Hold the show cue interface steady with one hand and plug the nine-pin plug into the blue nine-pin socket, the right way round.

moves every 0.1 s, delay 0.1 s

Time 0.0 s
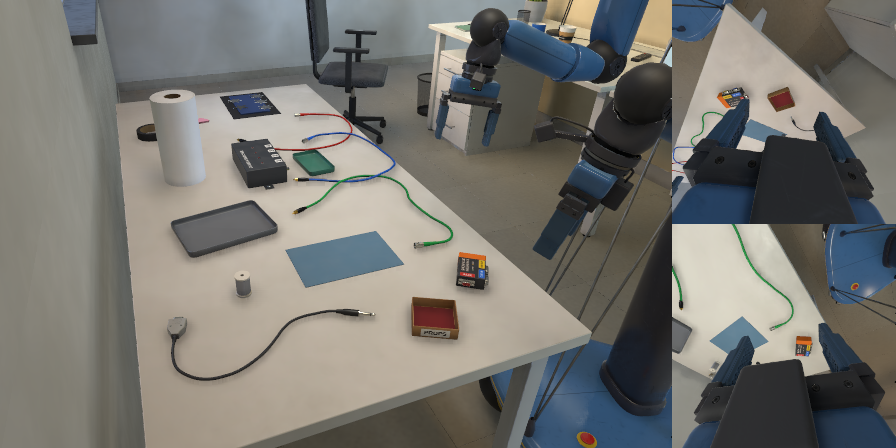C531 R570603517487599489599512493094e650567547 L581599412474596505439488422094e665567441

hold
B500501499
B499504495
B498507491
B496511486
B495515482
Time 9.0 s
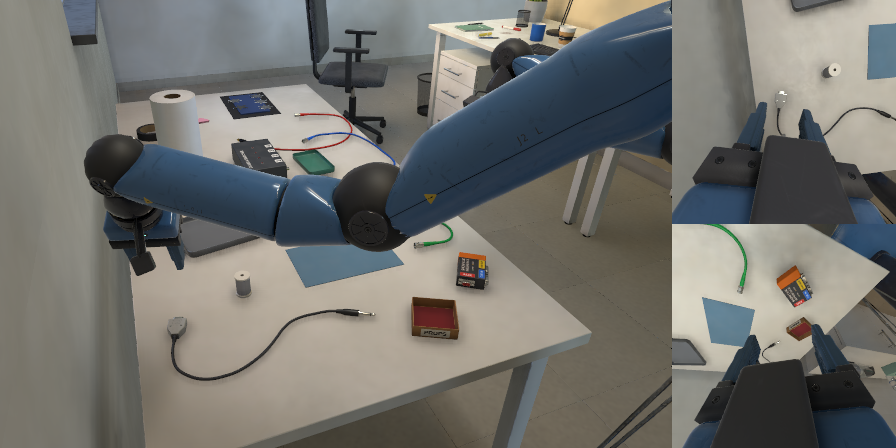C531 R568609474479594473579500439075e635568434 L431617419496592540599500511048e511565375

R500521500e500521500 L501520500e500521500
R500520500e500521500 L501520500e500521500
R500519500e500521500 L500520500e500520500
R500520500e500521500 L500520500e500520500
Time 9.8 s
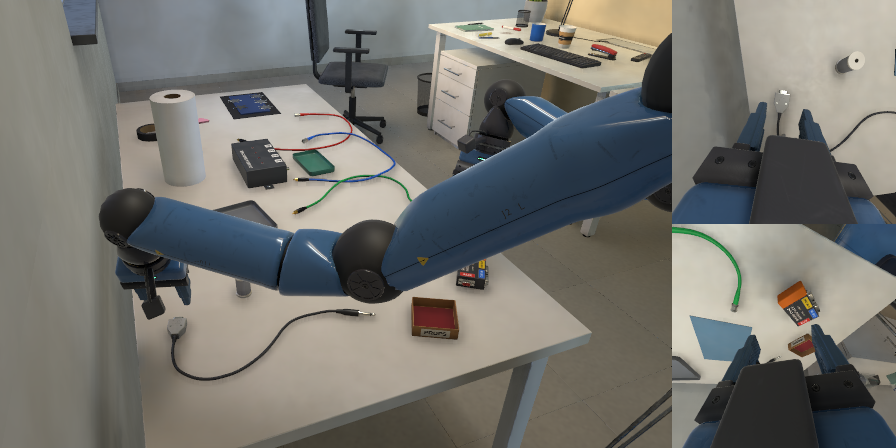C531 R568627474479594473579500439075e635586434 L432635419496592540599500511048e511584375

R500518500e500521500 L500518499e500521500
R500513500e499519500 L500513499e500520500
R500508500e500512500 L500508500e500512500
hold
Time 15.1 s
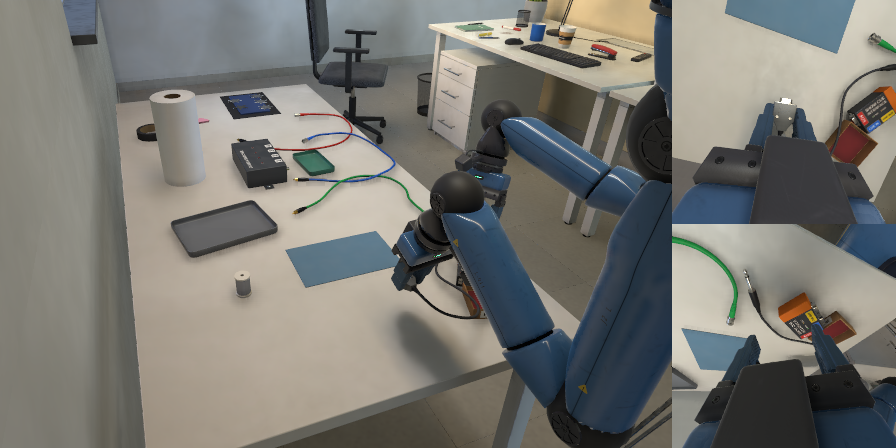C531 R568636474479594473579500439075e635596435 L535636435480592535588500548030e579626358

L551500506500495499500
L546499506500495500500
L537499505500496500500
L522500504
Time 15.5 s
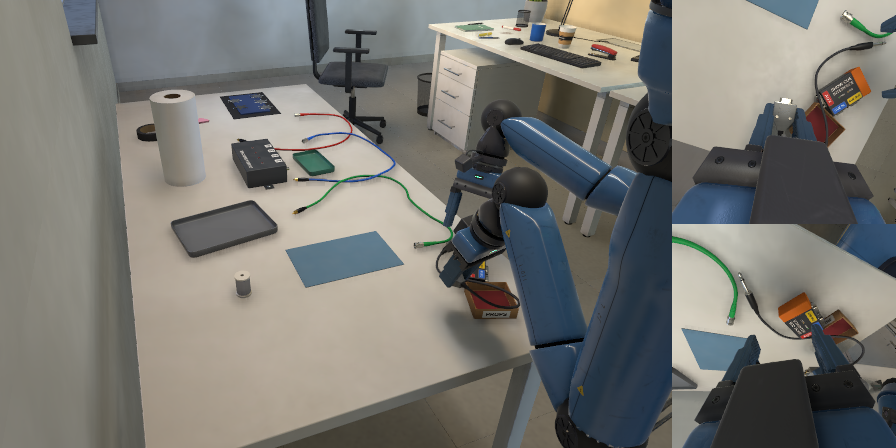C531 R568636474479594473579500439075e635596435 L556636437477592533583501555030e580626352

L509500502
L502500501500500499500
hold
hold
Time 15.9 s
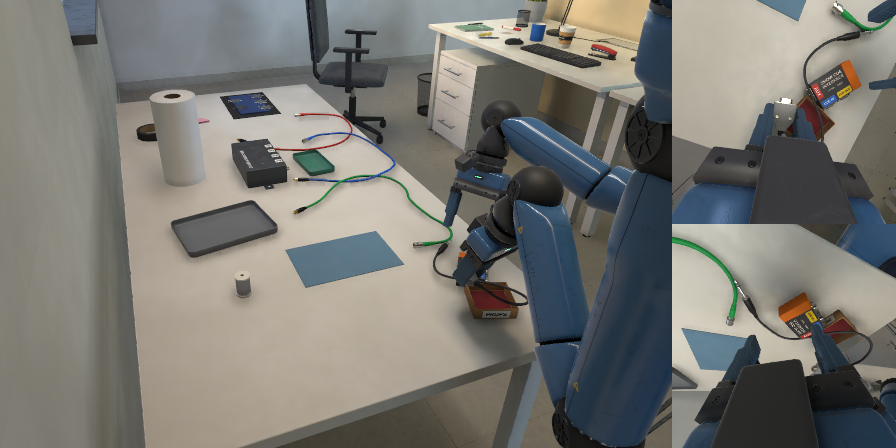C531 R568636474479594473579500439075e635596435 L560636438478592533583500556030e579626352

hold
R510499507505499500500 L497489507504501500500
R521498517509497501496 L494476515508501499500
R531497524513496501500 L491466522511502499500
R536495530516496501493 L490459527514502500500
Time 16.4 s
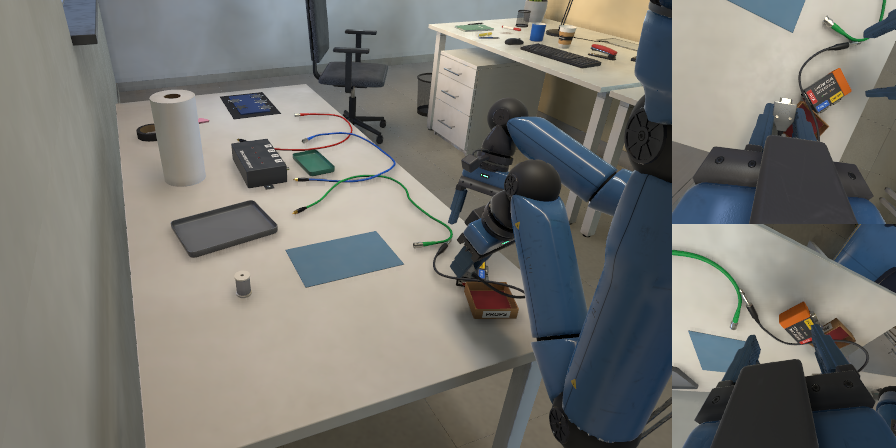C531 R572636478479595479580504440075e638599434 L558631441479590538583496555030e579626355

R539495531517496501500 L493456529515503499500
R539495532517495500497 L499457530515503498500
R540496531517495499500 L514464529512504496500
R542495531516495498497 L529473527508505494500
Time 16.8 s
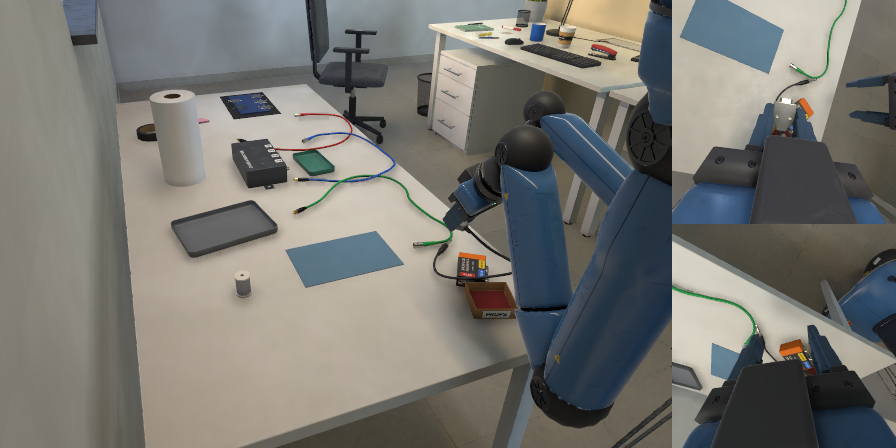C531 R589634491478598502584520449065e647606432 L556612454482580557585483549030e577625368

R545496529515495497500 L541484523504506493500
R547496528513494497497 L548494518501506493500
R548497525511494496500 L550500514500505494500
R549497523510494496497 L551504511499505495500
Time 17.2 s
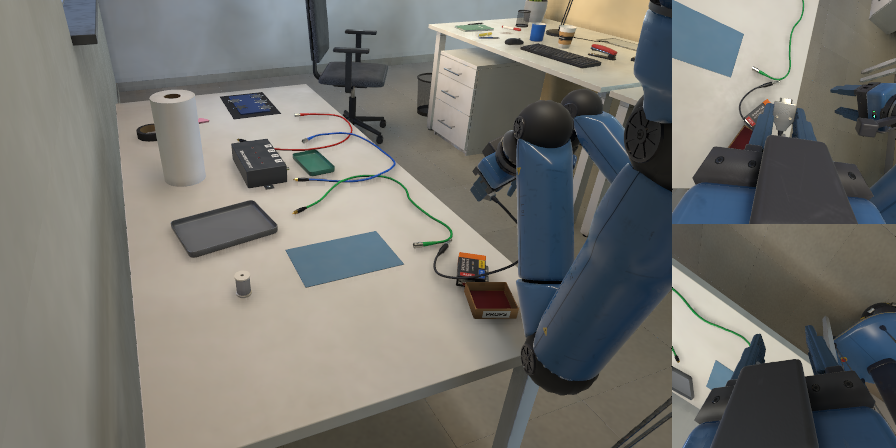C531 R609632504481596522588527462059e657611430 L572605464495577564587472541030e578624378

R550499520509494495500 L550509508497505496500
R550499519507494494497 L548514505496504498500
R551500517505494494500 L546519501495502501500
R551500516504494493497 L544523497495502503500
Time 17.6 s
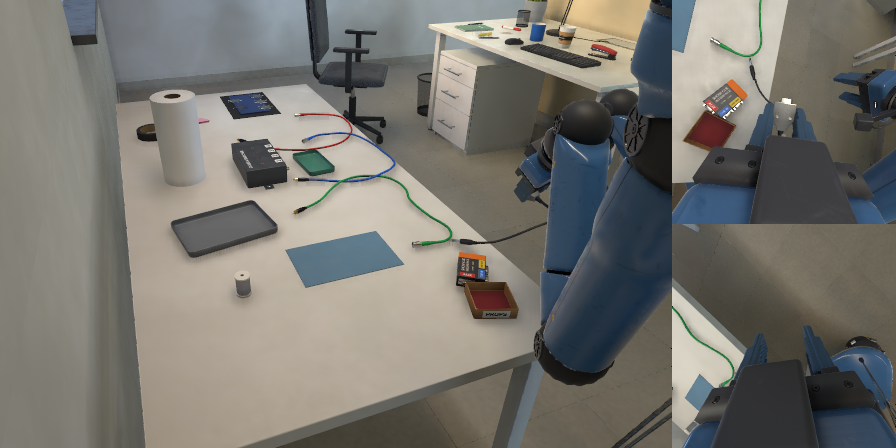C531 R631631513485593533593524474053e666614429 L594609468503579561588469537030e583623381

R551501513503494493500 L541527494494502504500
R552501512502495493497 L538530492493501505500
R552501512501495492500 L537531491493500506500
R552502512500494492497 L537532491492500507500
